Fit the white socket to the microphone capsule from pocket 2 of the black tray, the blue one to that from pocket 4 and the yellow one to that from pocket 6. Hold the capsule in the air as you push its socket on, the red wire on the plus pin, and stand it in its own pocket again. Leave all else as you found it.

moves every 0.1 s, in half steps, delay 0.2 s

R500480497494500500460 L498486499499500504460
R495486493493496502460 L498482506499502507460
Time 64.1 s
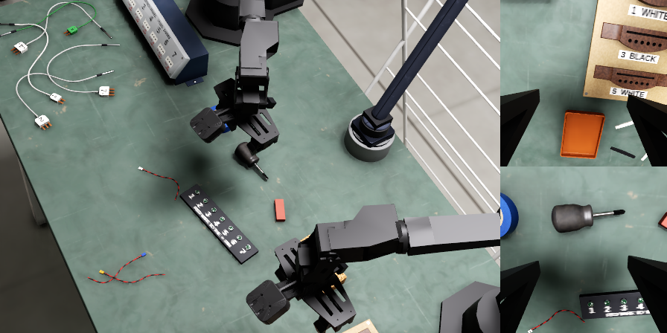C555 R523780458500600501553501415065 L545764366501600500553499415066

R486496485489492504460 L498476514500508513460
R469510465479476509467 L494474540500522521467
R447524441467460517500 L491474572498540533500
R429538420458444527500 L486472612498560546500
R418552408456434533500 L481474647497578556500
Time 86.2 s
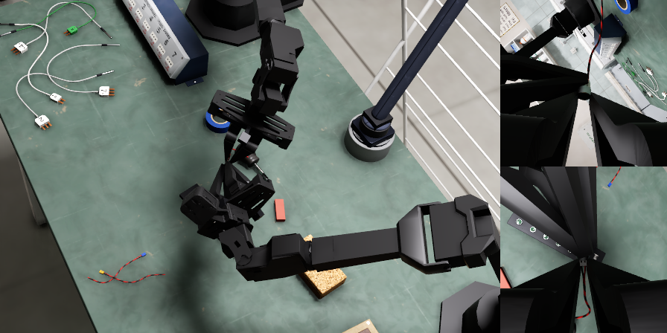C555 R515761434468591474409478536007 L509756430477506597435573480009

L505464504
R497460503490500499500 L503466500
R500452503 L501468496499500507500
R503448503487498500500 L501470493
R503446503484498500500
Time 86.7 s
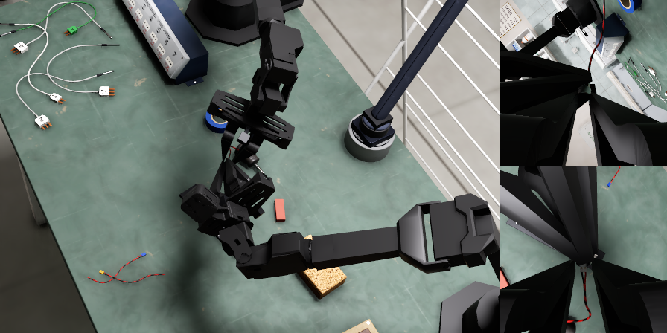C555 R515762434468591475409478536012 L509756431477506597435573480009

R503446503482498503500
R503446503479496503500
R503448503473494503500
R503448503469492505500
R503448503462492507500
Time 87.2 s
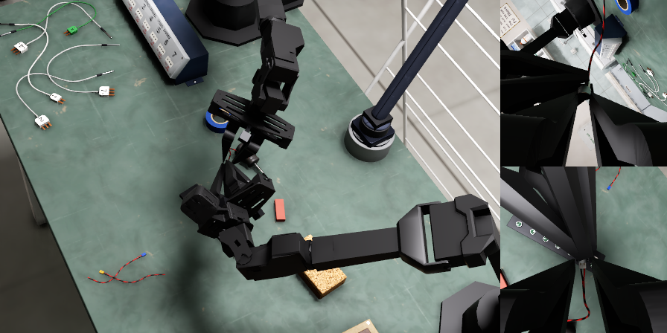C555 R515762434467589469409478535012 L509756431477506597435573480009

R503448503458490509500
R505450504454488510500
R506452502451486511500
R507454504448486511500
R509456505448484511500
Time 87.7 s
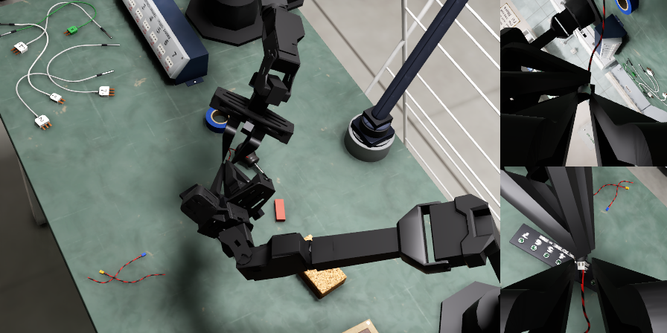C555 R515761434464577448408480534012 L509756430477506597435573480009

R509456505448482511500
R512458505448482511500
R510462506450482512500
R510464506450482512500
R508476507454482516500
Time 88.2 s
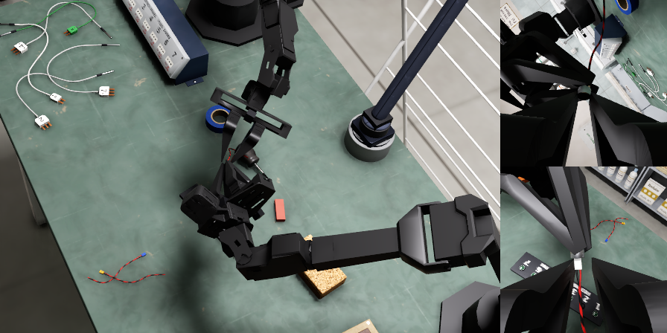C555 R516762434465556425407484532012 L509756430477506597435573480009

R500494506459484517500
R496500505463486518500
R495498503464486517500
R494498500467488517500
R493498499468490515500
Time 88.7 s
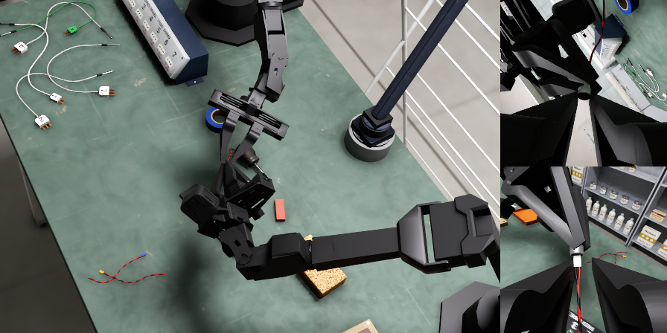C555 R517764435468535412405486529012 L509756431477506597435573480009

R493496499473492513500
R496494499477494512500
R496494499481496510500
hold
R496494499490498505500
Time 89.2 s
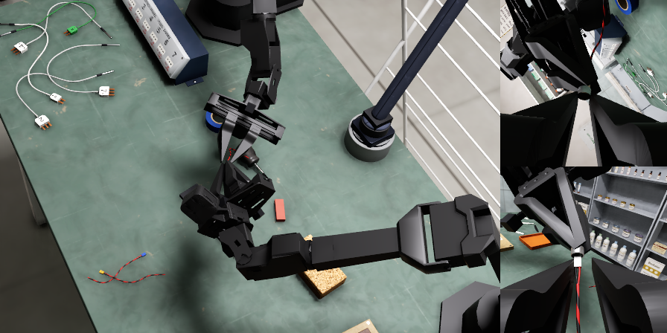C555 R516765435471517406405484527012 L509756430477506597435573480009

hold
hold
R497494500496500502500
hold
hold
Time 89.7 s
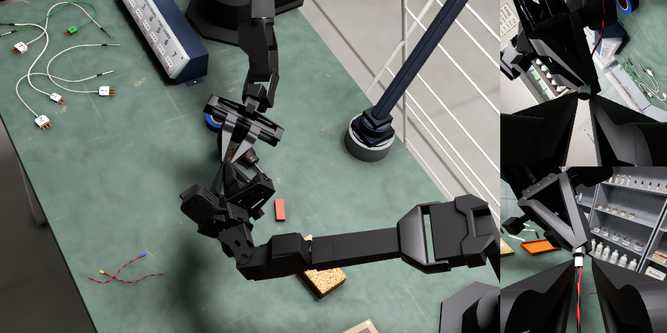C555 R516765434472514405405483526012 L509756430477506597435573480009

R502492501494502500500
R504494501493502499500
R509494502491504498500
R510494504490504499500
hold
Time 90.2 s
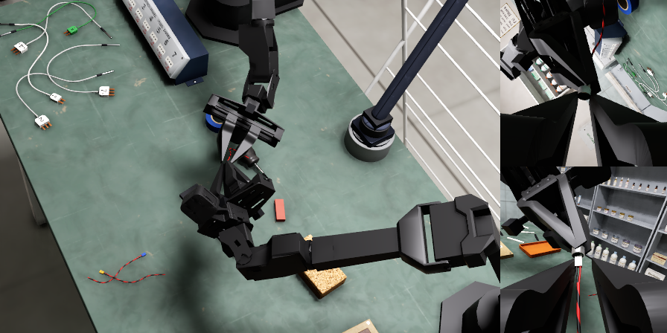C555 R516765434471511405405484527012 L509756430477506597435573480009

hold
hold
hold
R503494500497500500487
hold
hold
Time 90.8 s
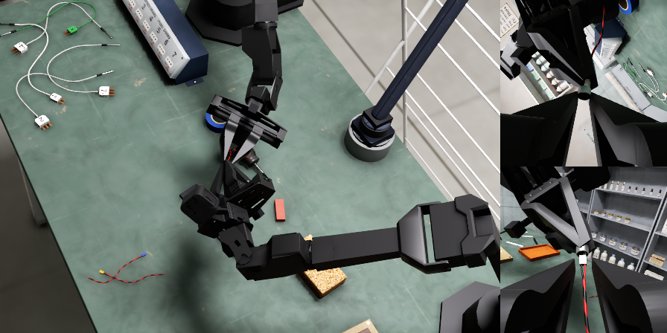C555 R517765435469509405406485529008 L509756430477506597435573480009

hold
hold
hold
L500466497502498507511
hold
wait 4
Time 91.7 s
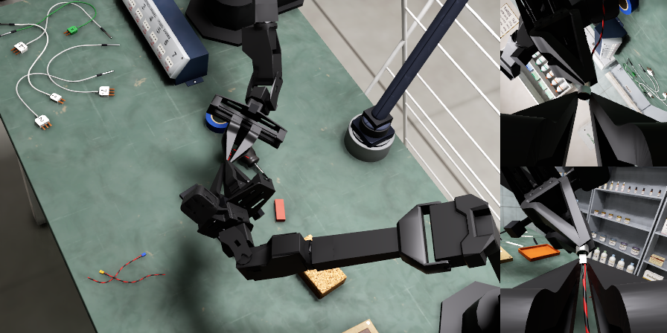C555 R517765435469509405406485529004 L509756430477507597435573480014

R502484504496500499500 L502458494502500510500
R501470508493502496500 L503444487501500511500
R495472512491506489500 L505434473501500514500
R484488510488514477500 L505428457
R467500508484528457500 L510424443498500511500
R445508505478544436500 L518426439492498509500
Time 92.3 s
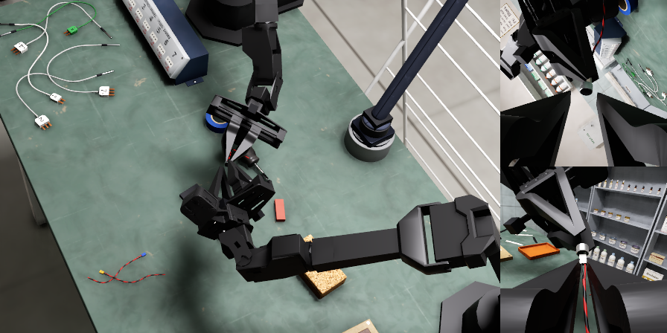C555 R516766436467510406406490532004 L509755428477507597435573479020

R433516501470556419500 L538426443476492503500
R430518495463566408500 L569422457454488498500
R433518495456570404500 L597428467430478492500
R440520496452574400500 L613438470410468494500
R447518497446576400500 L612464475402462500500
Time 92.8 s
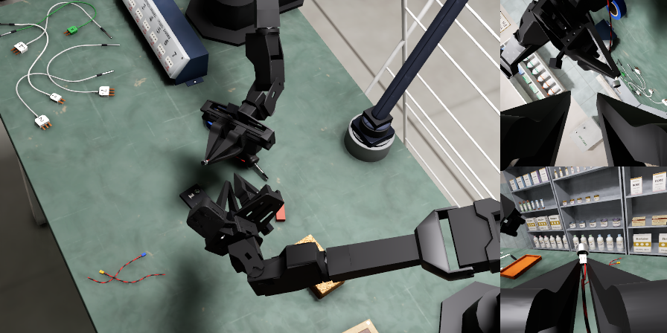C555 R506770437446518418426536557004 L515750419475522594440572467020

R454518495443578401500 L601496481401460507500
R463516494440580401500 L579542491407466513500
R470516492439582402500 L553588503413474515500
R477516493439584402500 L531612513425486517500
R485516493440586404500 L514610517439496519500
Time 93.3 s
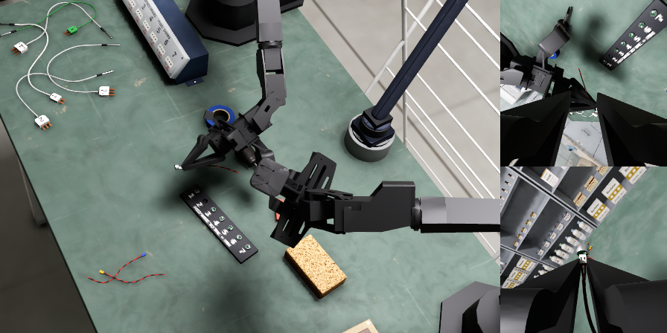C555 R497776436428539443502584554004 L533754415459574554460538417020

R494516495443588403500 L504586520457502516500
R502516494445588405500 L498564514472504511500
R511518494449590406500 L498536509
R519518493453590407500 L499516504
R529518494461590408500
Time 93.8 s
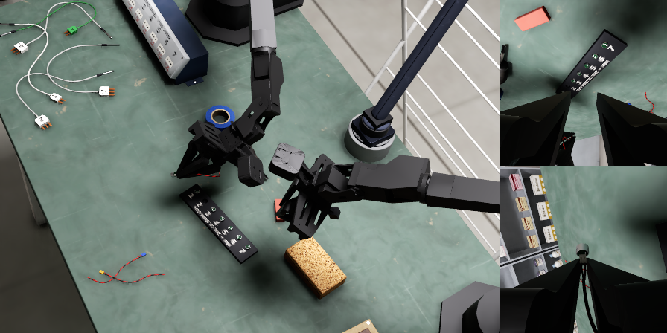C555 R495783436439571466577563492004 L536773418451584523462504408020

R536518494466590410500
R541520493474582417500
R539520491479570429500
R532526491486552446500
R521532494493534465500
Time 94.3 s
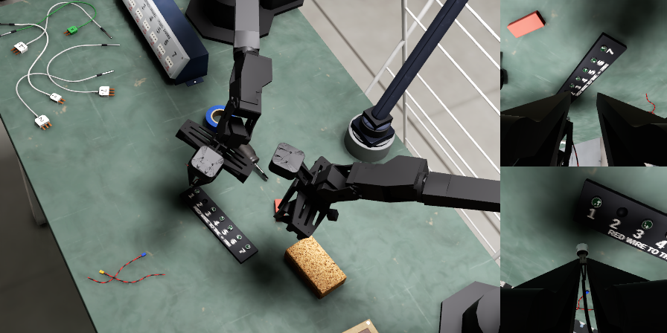C555 R502789436471593476577508436004 L536774418451584523461503408020

R510530495496518480500
R504522495
R501512496
hold
hold
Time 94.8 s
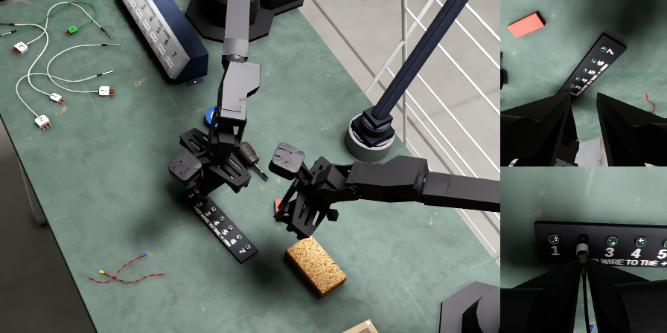C555 R505796436482596478567496426004 L536774418451584523461503408020

hold
hold
R501478496490506499500 L496488502500500503500
R502470494483508501500 L496480502502500504500
R500486494486508501500 L496478502
R498498496492504501500
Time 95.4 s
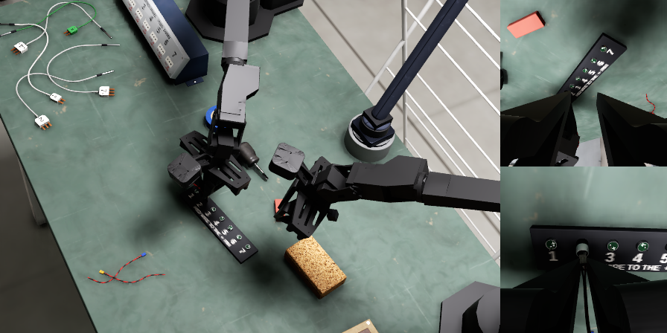C555 R505798436482596478565495424004 L536774418451584523462502408020

R497496495494502500500
R497498497
R497496495
R495494493
R497494492
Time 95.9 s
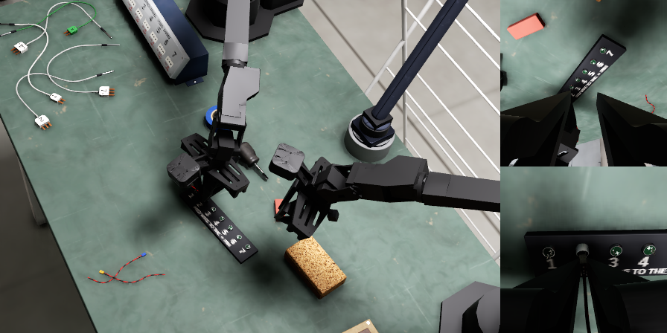C555 R505800436481595476564493423004 L536774418452585522462502408020

R495494490
R495494490
R497490492
R499474492492500503500
R504458490483500507500
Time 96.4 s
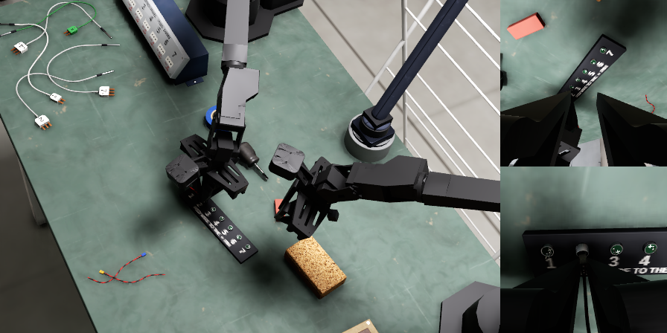C555 R505800435481595476564493423004 L536774418452585522462502408020

R507456492475498513500
R511456494469498518500
R512458495466498521500
R514460496468496522500
R513460498470496519500
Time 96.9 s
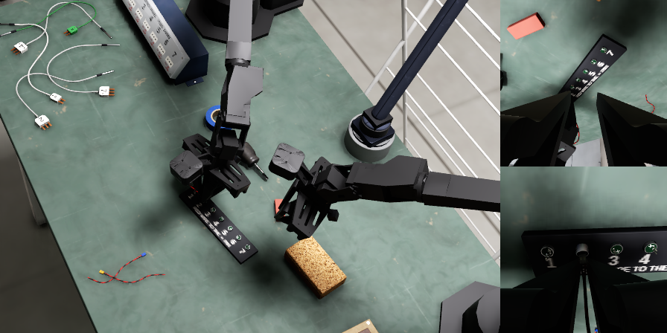C555 R505799435473591467564491423004 L536774418451584522462502408020

R513462498473496516500
hold
hold
R508462494490496502500
R505462494
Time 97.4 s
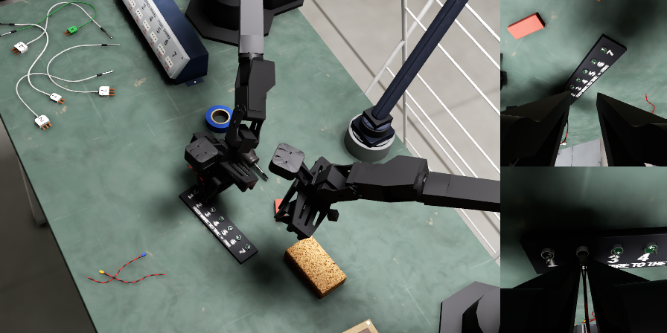C555 R507799436465583457565488425004 L536774418451584522462502408020

hold
R504460493
R501450490490500499500
R498438487
R496432486
R496430486491502498500
R493448486504502493500
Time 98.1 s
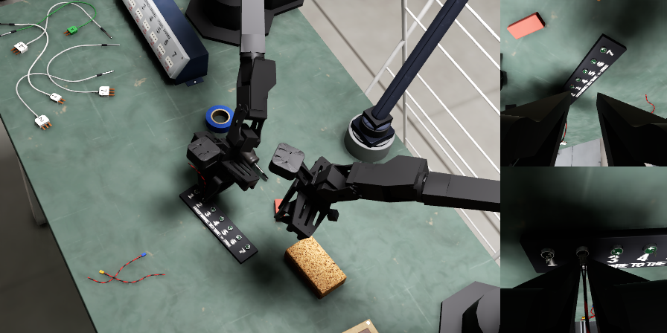C555 R507799436465583457566489426004 L536774418451584523462502408020

R492470491519502484500
R491480492524500478500
R493494496522500477500
R494494495513500482500
hold
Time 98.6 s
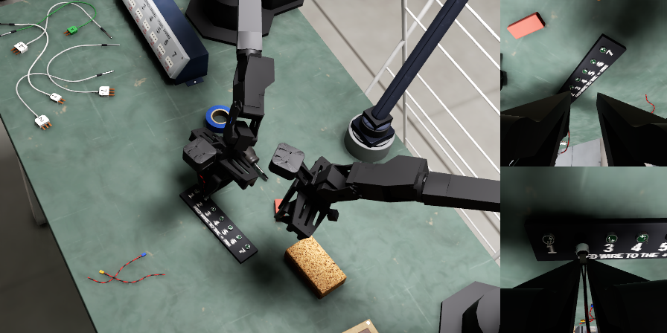C555 R506796436472590466566493425004 L536774418451584523462502408020

hold
R498486493498500499500
hold
hold
R498488493498502499500
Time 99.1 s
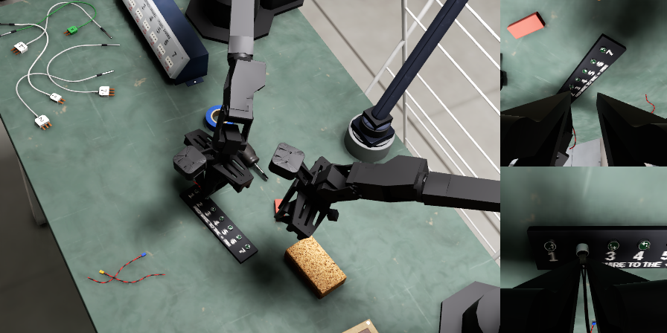C555 R506797436477593471566493425004 L536774418451584523462502408020

R497492495498506496500
R495498496
R494502498498504499500
R495502496
R495502493
R495496490
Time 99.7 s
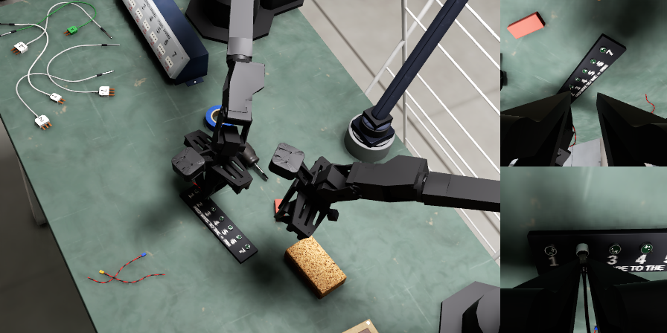C555 R506799437478594473564493423004 L536774418451584523462502408020

R494492489
hold
R494492489497500500500
R492492491
R494490489
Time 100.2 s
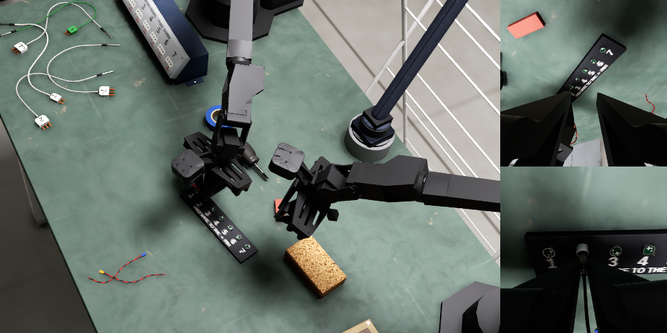C555 R506799436478594473564493423004 L536774418451584523462502408020

R498474490490500502500
R502458491483498507500
R505454491475498513500
R510454495469498518500
R511456496466498521500
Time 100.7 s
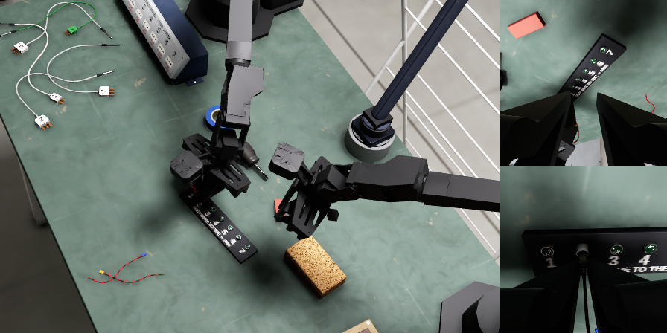C555 R505800435476593471564492424004 L536774418451584523462502408020

R514458496465496522500
R513458498469496521500
R513460498474496517500
R510460495481496510500
hold
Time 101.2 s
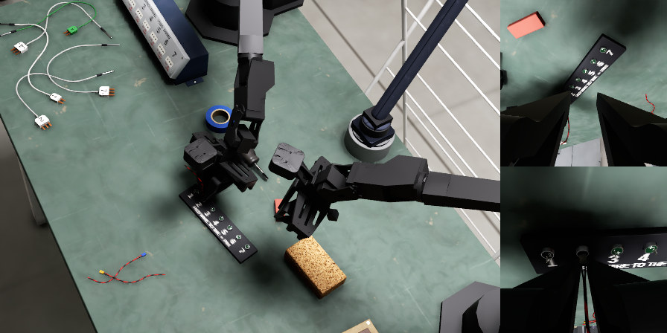C555 R507799436464583457565489425004 L536774418451584523462502408020

hold
R507458492490498499515
hold
hold
R505458491490498499500
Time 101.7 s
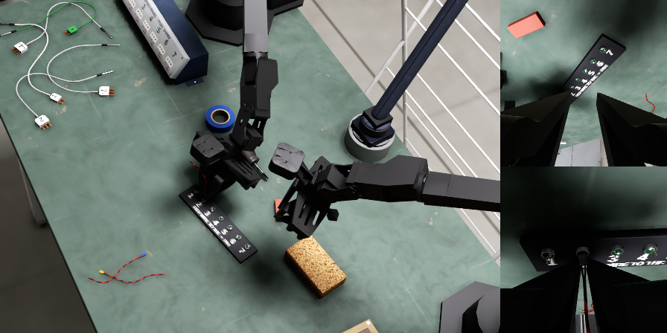C555 R507800437462580454566489426013 L536774418451584523462502408020

R505456491
R507452495490500499500 L497488500500500503500
R511446502 L500498500500500500500
R525438514
R535432527491502498500 L502500501
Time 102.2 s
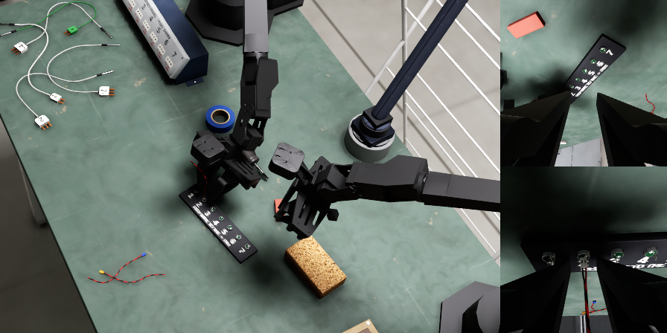C555 R508800438462580454566488426019 L536774418451584522461502408020

R538428541491504495500
R529426552492512488500 L502502501498500499500
R496416563489530472500 L503508503497500495500
R460404568485550456500 L500520506495502488500
R421382558475572437500 L478538516491504479500
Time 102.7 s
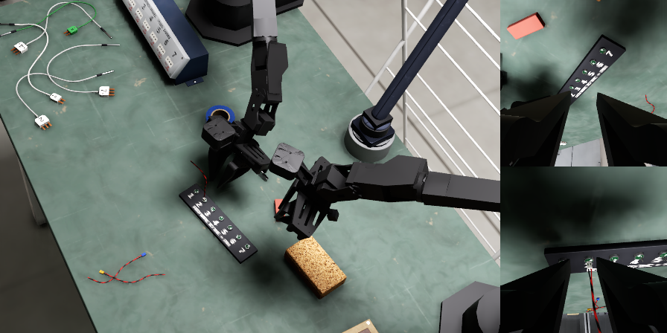C555 R513794446464582456561485422019 L536775418452585522462502408020

R395368539467586422500 L447552531491504477500
R387376505463592415500 L399564553491504479500
R385390474461588416500 L365570568
R398400449461574429500 L367568568498502493500
R415410442465556446500 L395560555
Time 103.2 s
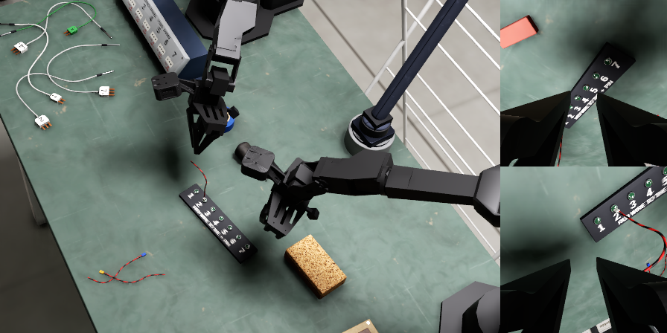C555 R496779453484590459499458409019 L525786423466592518460503408020

R444438454476536463500 L433542535500502500500
R468464470486518480500 L463522521500502500500
R486476483
hold
R497484492496502499500 L491486508502500504500
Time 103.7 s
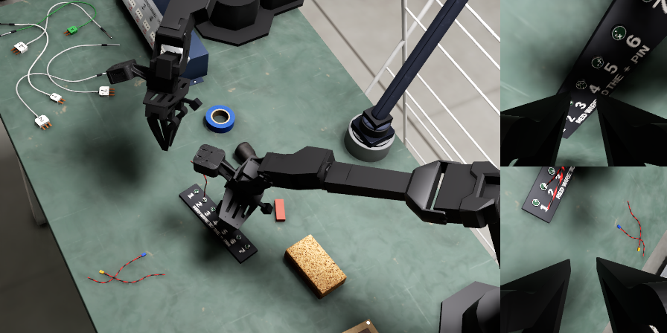C555 R485769445495586449465451420019 L512797429469594516460503409020

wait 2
R498478496494500500500 L491488508
R500472497493500502500 L488490508
L485498511503500505500
L484504513
L485504514
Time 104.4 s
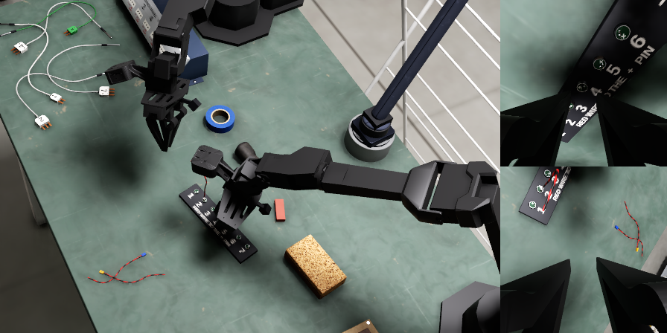C555 R485769445496586449465451420019 L512799430469594516460503408020

L487500512
L488494511
hold
hold
hold
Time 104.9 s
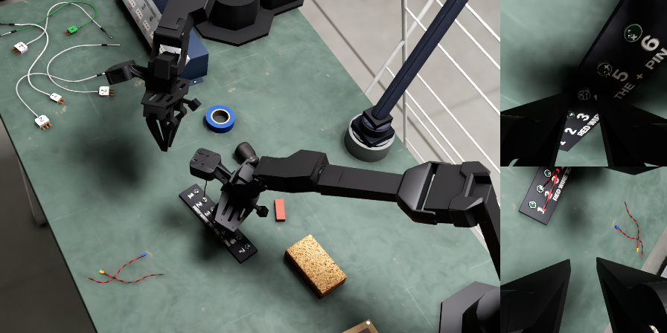C555 R485769445495586449465451420019 L512801430469594517460503408020

L491484508503500505489
hold
L491484508
L492484506503500503497
hold
L492484506
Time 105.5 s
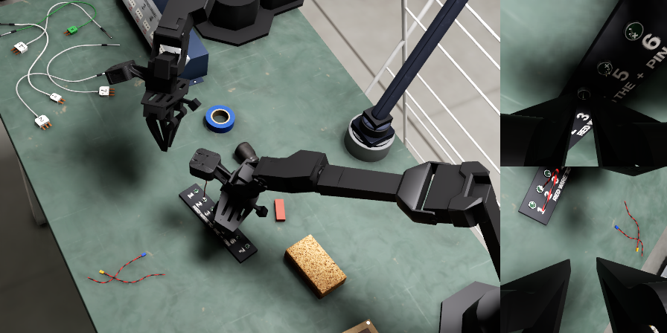C555 R485769445495586449465451420019 L511801430469593517460503408009

R498468499 L490480505502500504500
R502458507491502498500 L489456504503500508500
R507442519486506488500 L485432503504498511500
R523412546476514466500 L485418503
R538380572467524443500 L485410503505498512500
R552362587457536415500 L491410498511494509500
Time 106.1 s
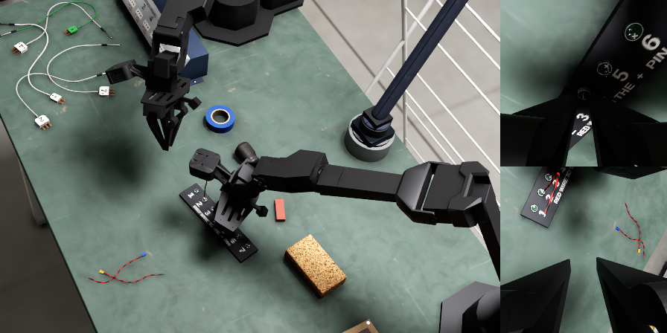C555 R487768447500585447459452422019 L511801430470594517461503408009

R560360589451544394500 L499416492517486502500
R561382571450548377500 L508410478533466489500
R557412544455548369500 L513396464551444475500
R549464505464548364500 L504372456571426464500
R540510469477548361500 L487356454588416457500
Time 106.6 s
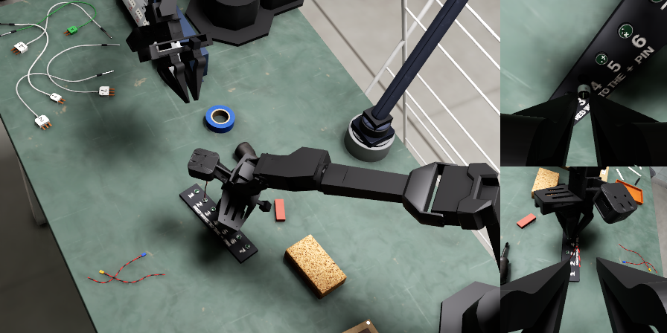C555 R497750461533556424416481450019 L513794428474594524475518405009

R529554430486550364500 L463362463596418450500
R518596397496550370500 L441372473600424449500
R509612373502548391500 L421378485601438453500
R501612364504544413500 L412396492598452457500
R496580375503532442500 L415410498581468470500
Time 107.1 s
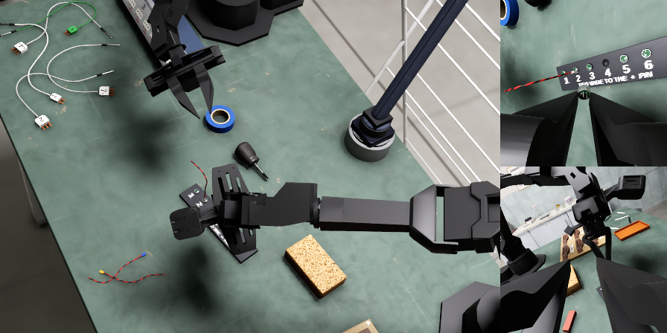C555 R503760448536516408420556478019 L508774421482574565538566435009

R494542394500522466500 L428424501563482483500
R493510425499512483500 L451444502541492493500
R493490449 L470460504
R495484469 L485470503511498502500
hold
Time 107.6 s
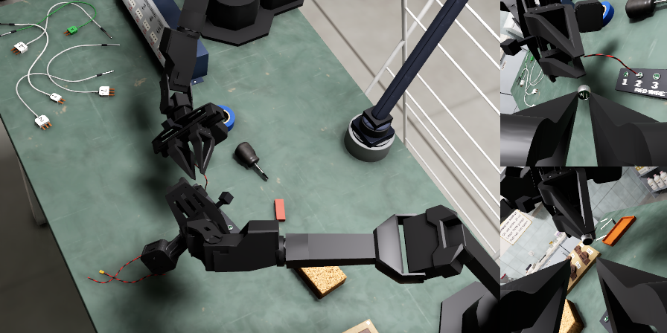C555 R503772429525511404435576492019 L496764421480546587557577472009

hold
hold
R498484493494500500500 L497468500502500507500
R497482492493498499500 L500460500
R493480486490496502500 L500458500501500508500
R493478481487492502500
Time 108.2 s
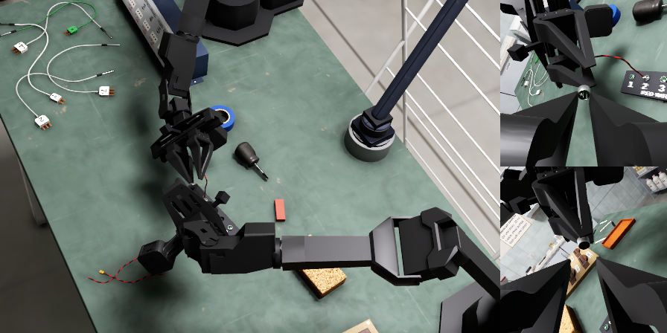C555 R502772428525510404435576492019 L495764421480545587557577473009

R490476478486490504500
R490476475485490503500
R491476479487492502500
R492478482
R494480489492496501500
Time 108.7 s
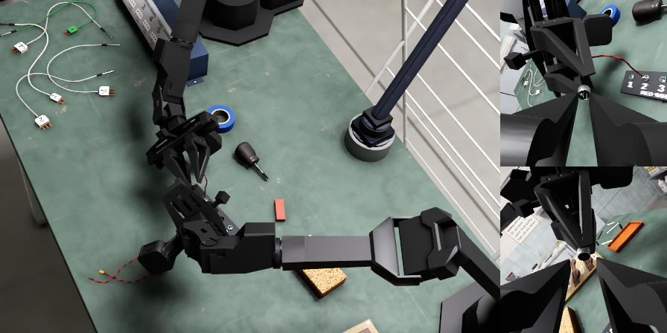C555 R501770425530505405435574483019 L496764421480545587557577473009

hold
hold
R497482495494500500500
hold
R498482496494500500480
hold
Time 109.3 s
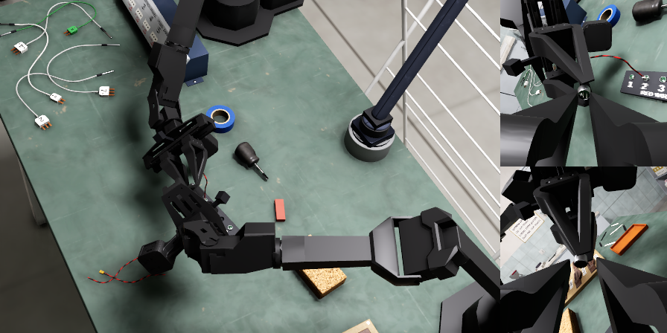C555 R501770424531504405435573481019 L495764421480545587557577473009

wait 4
R495482496
hold
hold
hold
L499458502502500510506
hold
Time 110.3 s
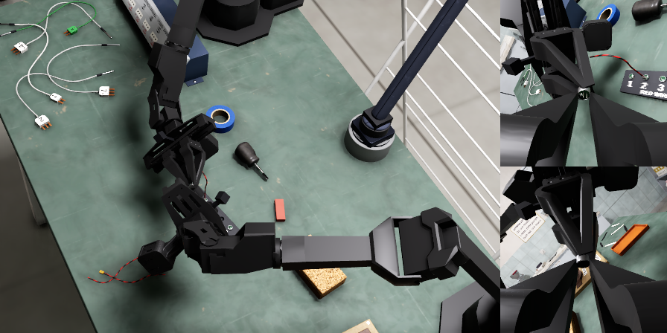C555 R501770424532504405435573481008 L495764421480546587557577472009

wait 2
R497474497 L501448496
R500458500492500501500 L502430486502500513500
R499452502 L504418471501500514500
R496450502490502502500 L504410456500500516500
L498428453490500515500
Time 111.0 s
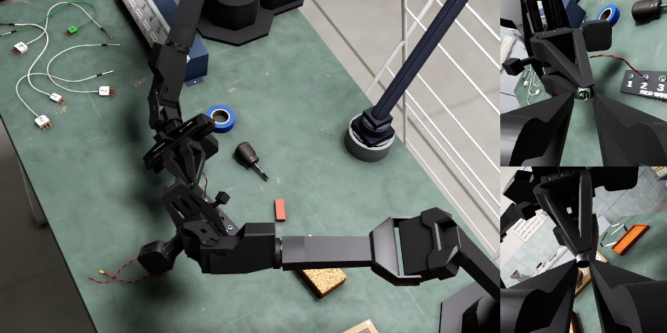C555 R501770424532504405435574481008 L496764420481545587557577472015

L484472460474498512500
R498448514494502495500 L467518471447496512500
R501440533499504483500 L447558478416494515500
R503430558506506468500 L431592485394490519500
R503418582511508454500 L418604488380488526500
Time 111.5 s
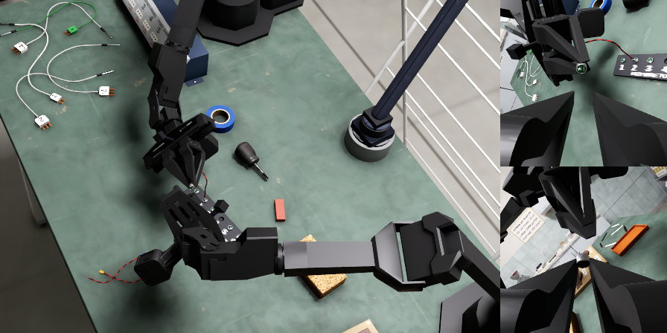C555 R501770426531504405437576483008 L492766412478564574556570456015

R505418589512510449500 L415602488380486532500
R503424582508510457500 L420594489391488535500
R502436559503508469500 L436582492412492532500
R500448537 L456572496439496524500
L473554498464498517500
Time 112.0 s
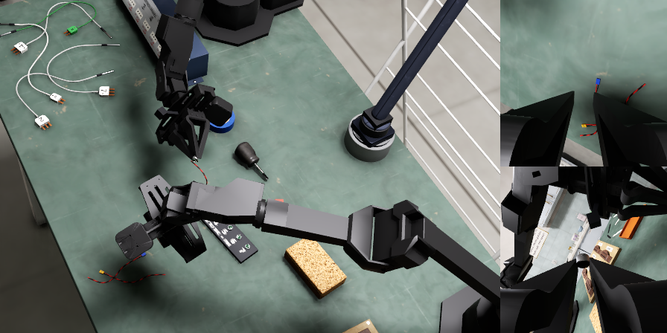C555 R502763440528507404463593496008 L479790409463592509555529422015

L483532498484500510500
L490514499
hold
L494492500499500504500
hold
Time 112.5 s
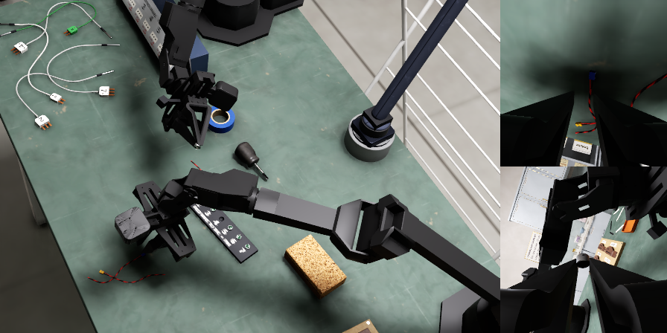C555 R503763442527507404466594497008 L476800408459591494554519418015

hold
R499468502 L496486502
R500472500494500500500 L497492503499502502500
R500474500 L497498503
L497506500
